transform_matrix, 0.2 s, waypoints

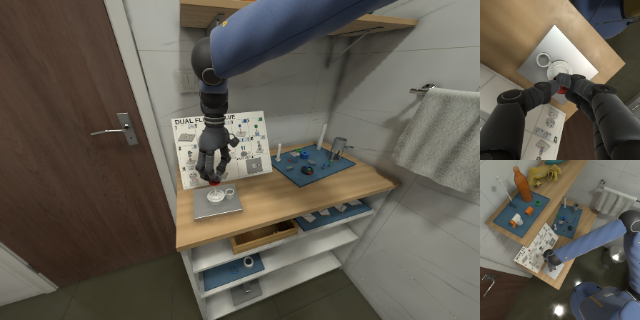R 556 228 128, -7 3 -100, -93 35 7, 1, tips 0 -12 176, 15 3 175, -15 20 179. Base. Head 16 31. Camera 142 23 460, 83 23 -51, 27 -96 0
matrix: -0.352 -0.934 -0.067 0.556 -0.936 0.351 0.033 0.228 -0.007 0.074 -0.997 0.128; gripper: 0.001; thumb: 0.000 -0.012 0.176; index: 0.015 0.003 0.175; middle: -0.015 0.020 0.179
base: 0.000 0.000 0.000
head: 0.275 0.535

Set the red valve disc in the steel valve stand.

matrix: -0.352 -0.932 -0.084 0.556 -0.936 0.352 0.012 0.228 0.018 0.083 -0.996 0.123; gripper: 0.000; thumb: 0.000 -0.004 0.173; index: 0.015 0.002 0.174; middle: -0.015 0.009 0.175
